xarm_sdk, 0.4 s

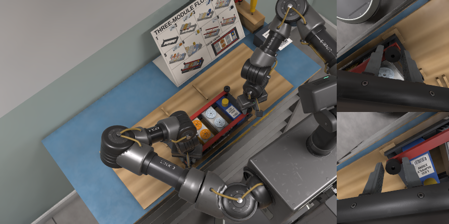R 380 -98 82, 0 0 -100, 21 98 0, 35. L 358 232 82, 0 0 -100, 68 74 0, 35. Base. Camera -57 468 1499, 40 -18 -90, -57 -82 -9
right.set_servo_cartesian([380.3, -97.9, 82.5, 179.9, 0.1, 167.9])
right.set_gripper_position(273)
left.set_servo_cartesian([357.5, 231.5, 81.8, -179.9, 0.2, 137.5])
left.set_gripper_position(269)
base.move(0.0, 0.0, 0.0)

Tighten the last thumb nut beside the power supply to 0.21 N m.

right.set_servo_cartesian([380.2, -98.7, 81.9, 180.0, 0.1, 173.0])
right.set_gripper_position(3)
left.set_servo_cartesian([358.0, 231.5, 82.0, -179.9, 0.2, 142.6])
left.set_gripper_position(0)
